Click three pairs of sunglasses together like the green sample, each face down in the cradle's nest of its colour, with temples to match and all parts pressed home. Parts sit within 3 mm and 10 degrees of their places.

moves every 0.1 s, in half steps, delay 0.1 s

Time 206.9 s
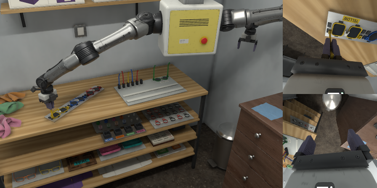C531 R683669687500600500589500455094e712585620 L363719573499600501552499585005e429626559

Le503508497
hold
hold
L502502501500500500516
hold
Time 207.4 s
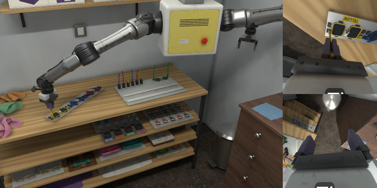C531 R683668687500600500589500455094e712585620 L363719573498600501552500585005e430627558

hold
hold
L500502500
hold
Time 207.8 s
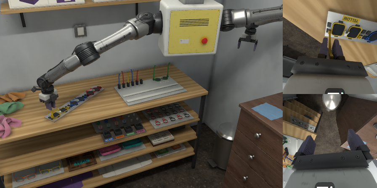C531 R684668687500600500589500455094e712585620 L364719574498600501552500585021e430627558

hold
hold
L500494500
L500484500e504494491
L500468500e511492481
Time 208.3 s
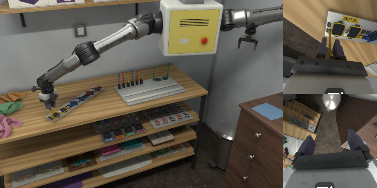C531 R684668687500600500589500455094e712585620 L363719574498600501552500585021e430626558

L500454500e510478478
L500444500e508466477
L498440499
L500448500
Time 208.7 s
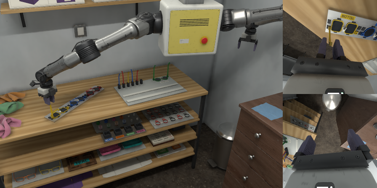C531 R684668687500600500589500455094e712585620 L363709574498600501552500585021e432622554

L500462500
L500478500
L500490500
hold
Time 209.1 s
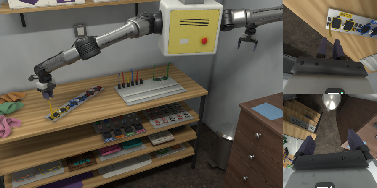C531 R684668687500600500589500455094e712585620 L363701573498600501552500585021e433616551

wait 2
R500506500 L500500500
R500514500e500516500 Le502506496
R500522500e501526498 Le503510493
R500528500e499532497 L500498500e504512491
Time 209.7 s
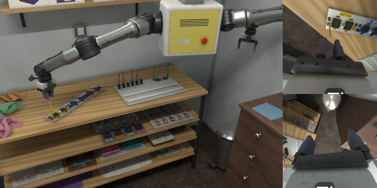C531 R684670687500600500589500455094e712586620 L363701574498600501552500585021e433616551

R500534500e499534497 Le504514491
R500538500e500538500 Le504518491
R500536500e501538498 L500500500e506518492
R500534500e500534500 Le505516493
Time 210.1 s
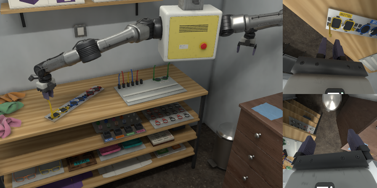C531 R684677687500600500589500455094e712593620 L363701574498600501552500585021e434620549

R500530500e500530500 Le502514494
R500520500e500522500 L500500500e502510496
R500512500e500512500 L500502500e501508498
hold
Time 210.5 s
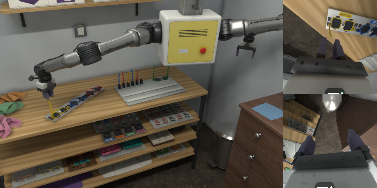C531 R684683687500600500589500455094e712600620 L363701574498600501552500585021e435622548

hold
hold
hold
L507500505
L514500513500502500500
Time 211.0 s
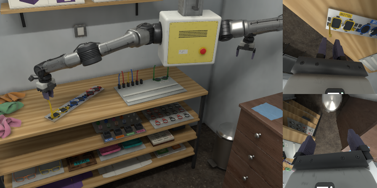C531 R684683687500600500589500455094e712600620 L363701574498600501552500585021e435623547

L528502525500506500500
L540502539500506500500
L554502552500508500500
L562502557498510499500
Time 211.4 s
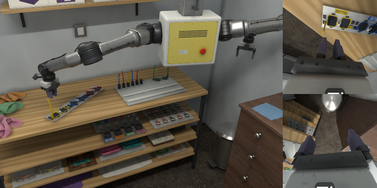C531 R684683687500600500589500455094e712600620 L369701579498600501554500584021e436621546

L565504561498510499500
L565504561501510498500e504492495
L566504564501510498500e503496497
L567502562501510498500e499496502
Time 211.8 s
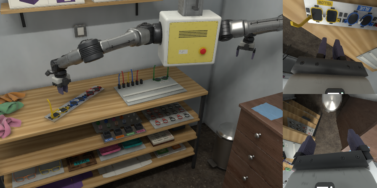C531 R684683687500600500589500455094e712600620 L382702591498600501560501580021e438617544

L566502564500510500500e492494508
L566502564500510500500e492496508
L566504564500510500500e485498515
L567504562501510498500e483500519
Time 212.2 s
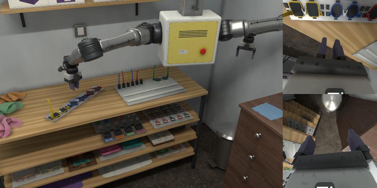C531 R684683687500600500589500455094e712600620 L396702605498600501566501575021e437616545

L567502562501510498500e480506522
L565504561498510499500e478510525
L565502561500510500500
L566502564501512498500
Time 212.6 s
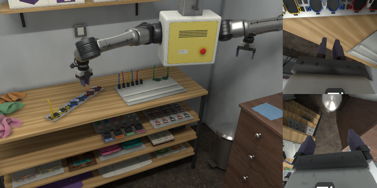C531 R684683687500600500589500455094e712600620 L410703618499600500571501570021e433617550

L566502564501510498500
L566502564500510500500e465512550
L567502562500510500500e466518553
L567502562501510498500e464516563
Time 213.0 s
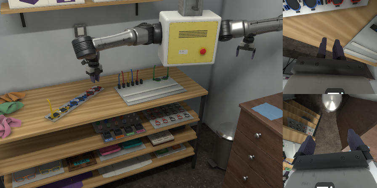C531 R684683687500600500589500455094e712600620 L424704631499600500576501565021e426619559

L565504561499510497500e460510577
L564504563498510499500e459510585
L566502564500510500500e461506594
L567502562500510500500e464498604
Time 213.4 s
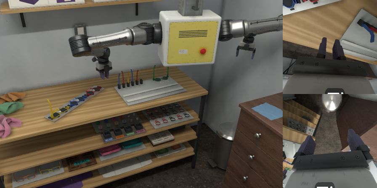C531 R684683687500600500589500455094e712600620 L438704644499600500581501559021e417621574

L567502562500510500500
L566502564501512498500
L566502564501512498500
L567502562500510500500
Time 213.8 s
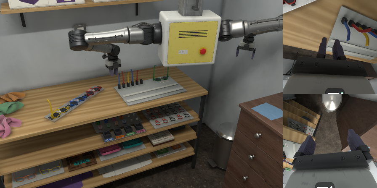C531 R684683687500600500589500455094e712600620 L452705657499600500585501552021e411622597

L565502561500510500500
L563502560501510498500
L558502553499508497500
L548502545500506500500
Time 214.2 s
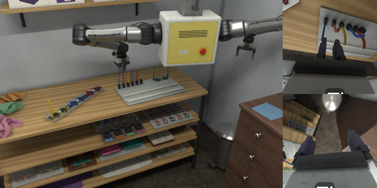C531 R684683687500600500589500455094e712600620 L466705670500600500589500546021e411623622

L534502532500506500500
L520502520
L508500506
L502500501
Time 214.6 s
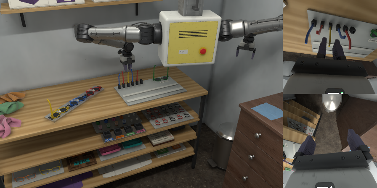C531 R684683687500600500589500455094e712600620 L474706678500600500591500542021e413625635

hold
hold
hold
L498516499e503502508
L499536497e503508512
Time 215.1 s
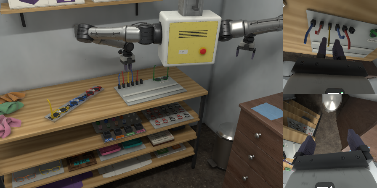C531 R684683687500600500589500455094e712600620 L474706678500600500591500542021e413625635

L501552498e505516518
L501562498e509522524
L500558500
L500544500
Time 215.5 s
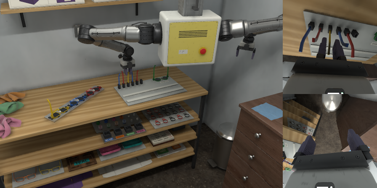C531 R684683687500600500589500455094e712600620 L474716678500600500591500542021e415628639

L500524500
hold
hold
hold
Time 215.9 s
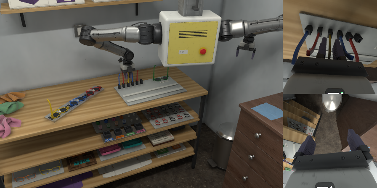C531 R684683687500600500589500455094e712600620 L474722677500600500591500542021e416631641

hold
L500500500500498500479
hold
L500500500500500500500
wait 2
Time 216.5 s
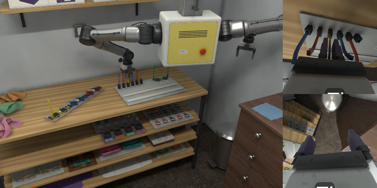C531 R684683687500600500589500455094e712600620 L474722678500600500590500543010e416631641

hold
hold
hold
L500492500
L500482500
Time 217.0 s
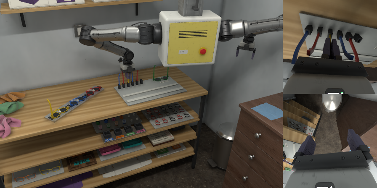C531 R684683687500600500589500455094e712600620 L474722678500600500590500543005e416631641

L500470500
L500460500
L502450496
L502446490
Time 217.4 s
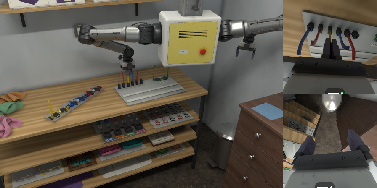C531 R684683687500600500589500455094e712600620 L474715677500600500590500543005e415628639

L501452472500506500500
L496462453500516500500
L479476432500530500500
L458490425500542500500
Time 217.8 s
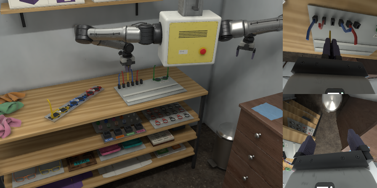C531 R684683687500600500589500455094e712600620 L473705670500600500594500535005e412625631

L436498427500554500500
L419500435499562502500
L413500439499566502500
L412500440499566502500
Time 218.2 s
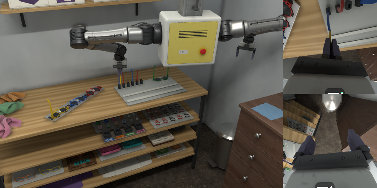C531 R684683687500600500589500455094e712600620 L459704655500600500600500496005e410622604

L412500440501566503500
L411500440501566503500
L411500440499566502500
L412500440499568502500e534468421
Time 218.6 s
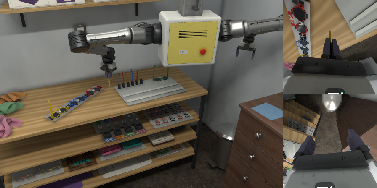C531 R684683687500600500589500455094e712600620 L441704643499600501587501451005e416618578

L412500440499568502500e533470434
L412500440499566502500e529466447
L412500440499566502500e525468463
L412500440499566502500e522470470
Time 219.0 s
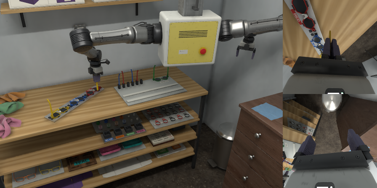C531 R684683687500600500589500455094e712600620 L422704630499600501554502416005e423611564

L412500440499568502500e518476477
L412500440499568502500e514478482
L412500440498566504500e511484485
L414500441498566504500e510490487
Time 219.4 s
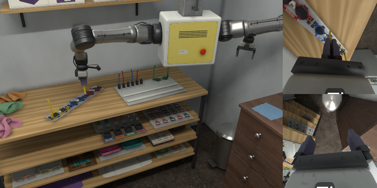C531 R684683687500600500589500455094e712600620 L404704617498600501509501400005e427606559

L418502443499564502500e506504492
L425500448499558502500
L435504454499550502500
L446510464499544502500
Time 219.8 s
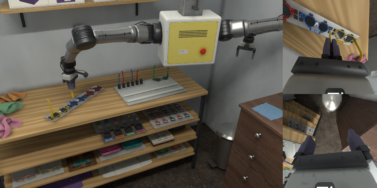C531 R684683687500600500589500455094e712600620 L387704605498600502467501406005e428605557

L461516474499532502500
L477520483499520502500
L489520491
L496514498
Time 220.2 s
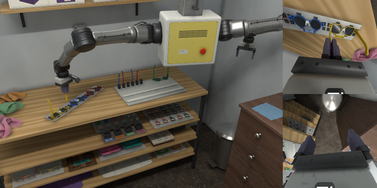C531 R684683687500600500589500455094e712600620 L380708600497600502448500414005e427608558

L500508500
hold
L500500500
hold
hold
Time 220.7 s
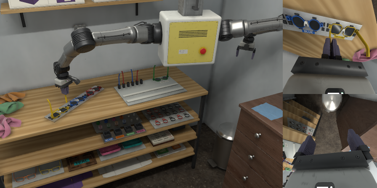C531 R684683687500600500589500455094e712600620 L380710600497600502448500414005e427609558

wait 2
L501510498
L503520499502500501500
L503528499
L501528498
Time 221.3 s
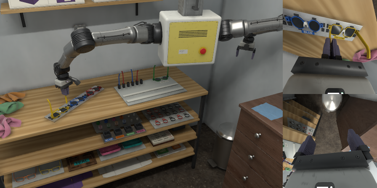C531 R684683687500600500589500455094e712600620 L380712600497600502448500414005e426610559

L500522500
L500516500
L500512500
L500508500
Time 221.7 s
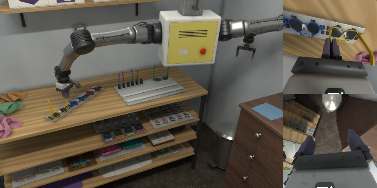C531 R684683687500600500589500455094e712600620 L380716600497600503448501414005e425612561

L500508500
L500508500
L500508500
L500508500
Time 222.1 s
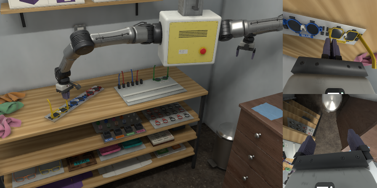C531 R684683687500600500589500455094e712600620 L380718600497600503448500414005e424613562

hold
hold
hold
L500506500
L500510500
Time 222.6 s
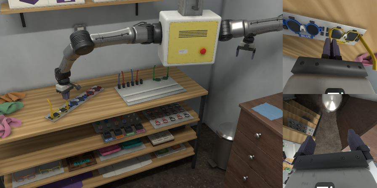C531 R684683687500600500589500455094e712600620 L380719600497600503448501414005e424613562

L500514500e500510500
L500516500
L500518500
L500516500
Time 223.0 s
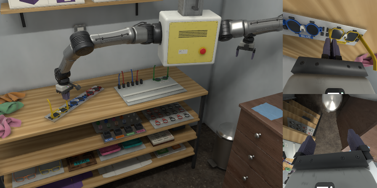C531 R683684687500600500589500455094e712600620 L380719600498600503448501414005e424614562

L502510501
L502504501
hold
L500502500
hold
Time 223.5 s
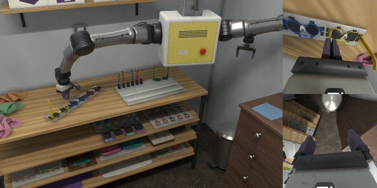C531 R684683687500600500589500455094e712600620 L380719600497600502448500414005e424614562

hold
L500502500500500500516
hold
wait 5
L500502500
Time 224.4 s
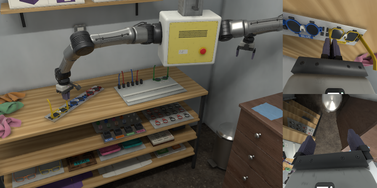C531 R684683687500600500589500455094e712600620 L380719600497600502448500414011e424614562

hold
hold
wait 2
L500496500
L500486500
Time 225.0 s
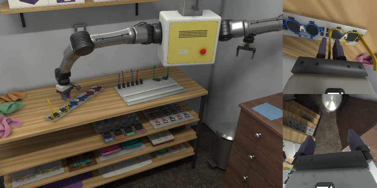C531 R684683687500600500589500455094e712600620 L380720600497600502448500414021e424614562

L501470498
L501454498
L509444493502502501500
L526444485
